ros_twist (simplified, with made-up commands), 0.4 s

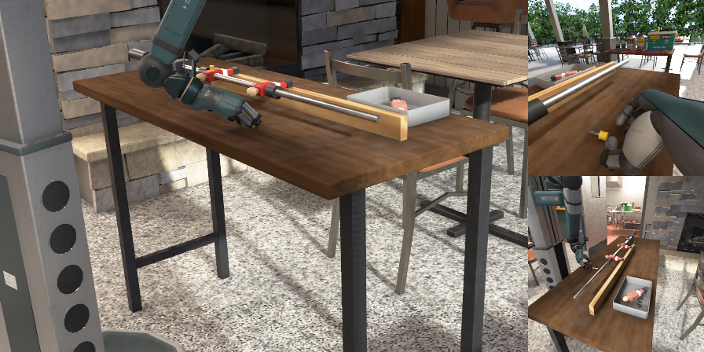R 328 -262 16, 69 -3 -72, -5 -100 0, 12, tips 18 28 106, 17 67 108, 6 43 74. Base. Camera -785 -1286 442, 70 62 -34, 65 -76 -6

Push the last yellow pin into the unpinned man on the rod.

twist: {linear: {x: 0.039, y: -0.002, z: -0.026}, angular: {x: 0.00, y: -0.04, z: 0.06}}
gripper: {position: 0.013}
thumb: {thumb_x: 0.000, thumb_y: 0.000, thumb_z: 0.000}
index: {index_x: 0.000, index_y: 0.000, index_z: 0.000}
middle: {middle_x: 0.000, middle_y: 0.000, middle_z: 0.000}
cmd_vel: {linear: {x: 0.000, y: 0.000}, angular: {z: 0.000}}
